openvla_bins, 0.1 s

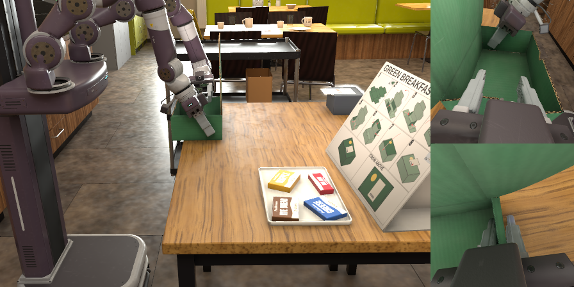R -18 -42 1380, 53 81 23, -1 28 -96, 16. L -52 -162 1557, 0 63 -77, -99 9 6, 53. Base. Camera 520, -2 -92 -38

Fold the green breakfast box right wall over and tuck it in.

128 127 128 133 128 130 0 128 128 128 128 128 128 146 128 128 128
